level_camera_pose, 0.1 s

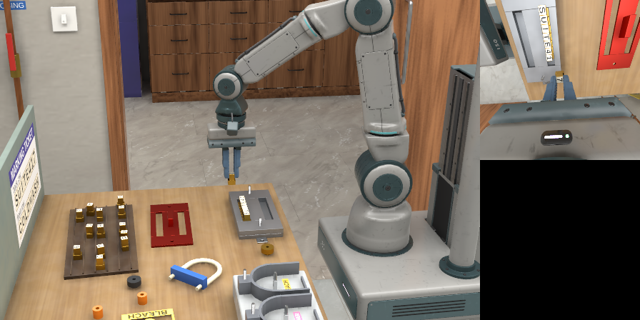R -21 648 1466, 0 100 0, -99 0 -13, 12. Base. Camera 737, 0 39 92, 100 0 0
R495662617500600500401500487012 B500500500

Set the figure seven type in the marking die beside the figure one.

R500665614500600500401500488000
